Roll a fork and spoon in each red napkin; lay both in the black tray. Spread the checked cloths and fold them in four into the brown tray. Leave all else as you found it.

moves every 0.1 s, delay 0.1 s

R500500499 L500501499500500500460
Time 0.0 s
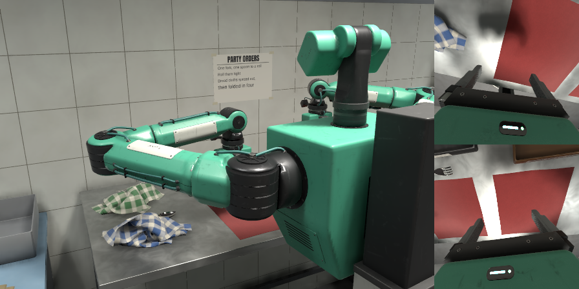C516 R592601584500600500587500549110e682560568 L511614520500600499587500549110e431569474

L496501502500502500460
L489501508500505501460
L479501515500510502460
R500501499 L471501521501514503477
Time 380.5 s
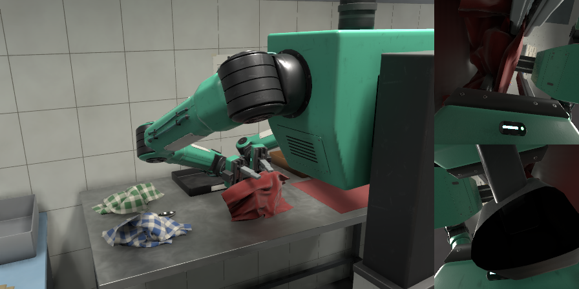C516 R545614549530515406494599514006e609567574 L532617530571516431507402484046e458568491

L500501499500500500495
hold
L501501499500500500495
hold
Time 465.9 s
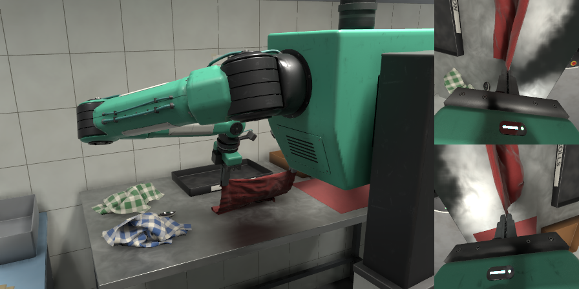C516 R563611553490597521460476589002e646533583 L503612526490597522540524412002e430548466

R489487523493500496500 L490487523493500497500
R488490524493500497500 L489490524493500497500
R488491524493500497500 L488491525493500497500
R489491524493500497500 L488491524494500497500
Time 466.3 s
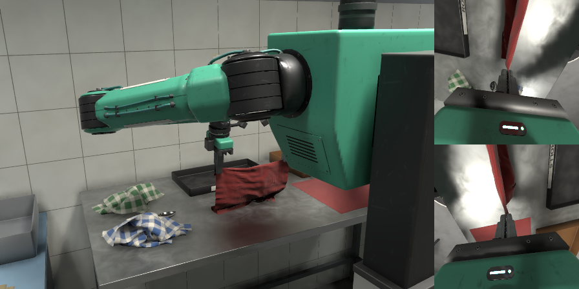C516 R558606564495599510459489590002e646527584 L498606537495599511541512410002e430543470

R488491524494500497500 L489492524494500497500
R488493524494500497500e488494502 L488493525494500497500
R488498525494500497500e485498502 L488498525493500497500
R488504525493500497500e484503502 L488504525493500497500
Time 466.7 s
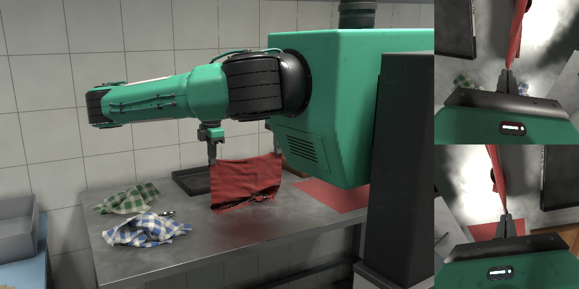C516 R553602575500600500458500591002e643525584 L493603548500600501542501409002e433540475

R489509524493500497500e482505502 L489508525494500497500
R489510524494500497500 L489510525494500497500e513503518
R488511524494500497500 L489511524494500497500e516501522
R489512522494500497500 L489512522494500498500e517504521
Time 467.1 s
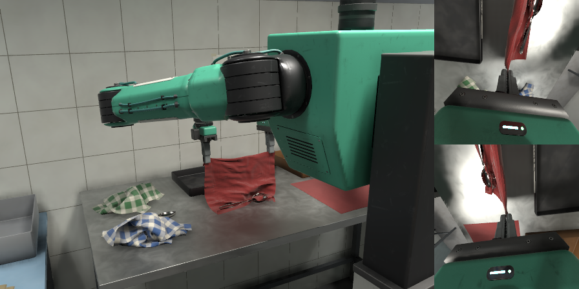C516 R548606586505599490458511590002e636526585 L488606559505599490541489410002e438541483

R492518518495500497500 L491518518494500498500e517509518
R494523513495500498500 L494524513495500498500
R495527509496500498500 L496527509496500498500
R496530507496500498500 L497530507496500498500
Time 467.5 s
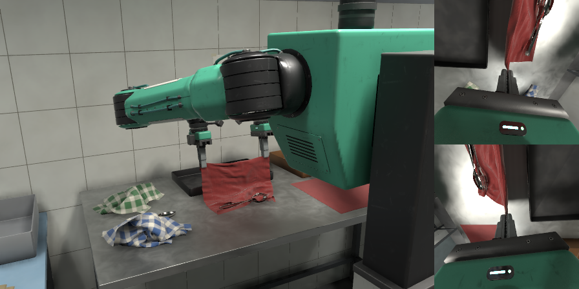C516 R545614594509598481459521589002e627531585 L485615566509598482541480411002e445544490

R496530506496500498500 L497530507496500498500
R497530505496500498500 L497531506496500498500
R498531504496500498500 L497531504496500498500
R499530502495500498500 L499530502496500498500
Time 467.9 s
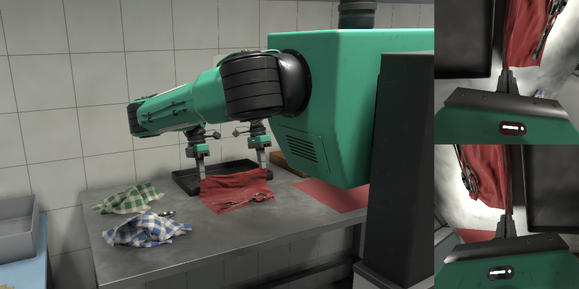C516 R543627597512596474460528587002e620540584 L483628569512596475540472413002e453552495

R499525501496500498500 L499525501496500499500
R499517501498500499500 L500518501497500499500
R500509500499500500500 L500509500
hold
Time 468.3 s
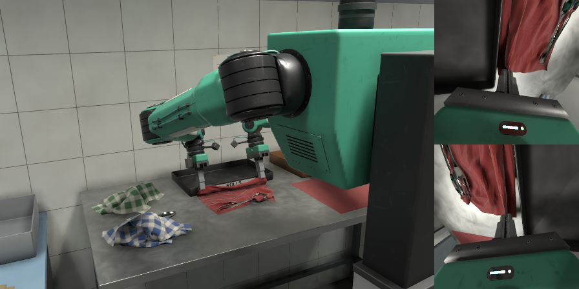C516 R543636598514594469461534586002e614548582 L483637570514594470539467414002e460558499

hold
L500500499
R500500499500500500514 L500500499500500500514
hold
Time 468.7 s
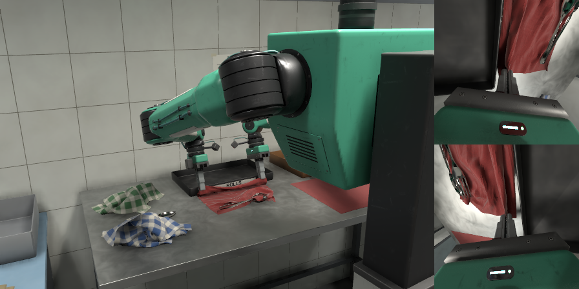C516 R543637598514594469460534585006e614549582 L483637570514594470539467414002e460558499

R500499499e496496501
R500497499 L500497499e500495503
R500494499 L500494499
R500488501 L500488501
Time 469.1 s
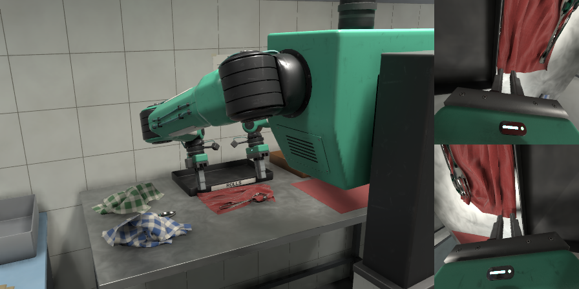C516 R543636598514594469460534585016e614547582 L483636570514594470539466414016e460557499

R499483502 L500483502
R499487501 L499487501
hold
hold
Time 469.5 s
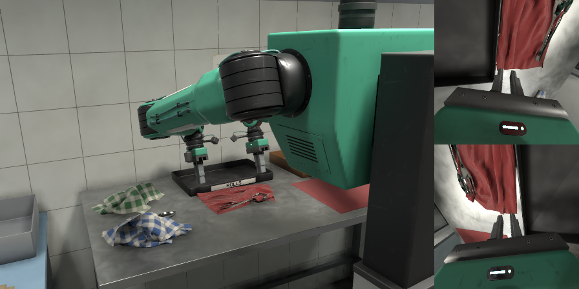C516 R542631598514594469461534585016e614544583 L482631571514594470539467414016e459554499

hold
hold
L501500499
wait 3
R498501492501500500496 L501500495501500501508
R496501483503499501500 L501500491502500502500
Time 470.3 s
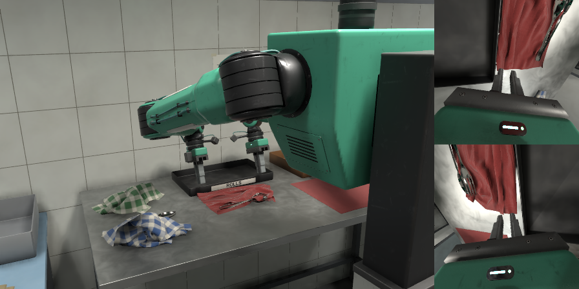C516 R542631598514594469461534585016e614544583 L483631571514594470539467414016e459554499

R493501473506498503500 L500499486504500502500
R490501467507498504497 L501498483506500502500
R489502464507498504500 L501497482506500502500
R489502464507498503500e497494501 L501498482506500502500
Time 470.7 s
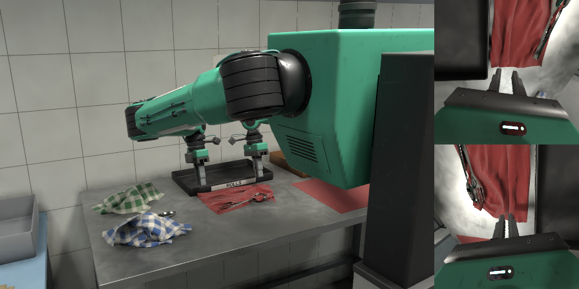C516 R538631586511597478457525587008e617544583 L483630565511597476540474412024e451554493

R490502464507497503500 L501498482506500503500e481495481
R489501463507497504500 L502498481506500503500e483495482
R489502463507497504500 L502497482506500503500e484495481
R490503464507498504503 L501498482506500502500e486497483
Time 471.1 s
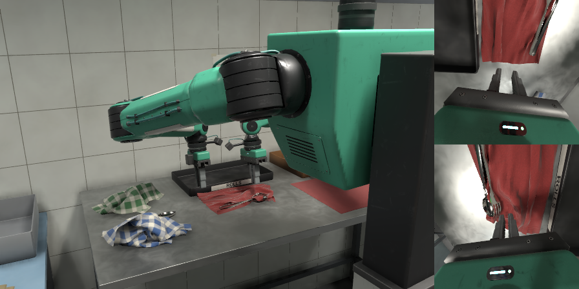C516 R534632573507599487453514587008e615541583 L483629559507598484541483410024e443552485

R489505464506499504503 L501498483506500502500
R489508465505500503497 L501498483506500502500
R490514468504500502500 L501498482506500503500
R492517474503500502500 L501498482505500503500
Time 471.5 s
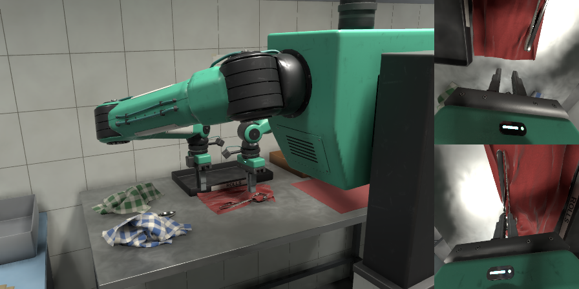C516 R528634556502600498451503587006e609542582 L483628551503600495541494409024e437551477

R495518485 L502498486504500502500
R499518494501500501500 L502499490503500501500
R501512499 L501500495
hold
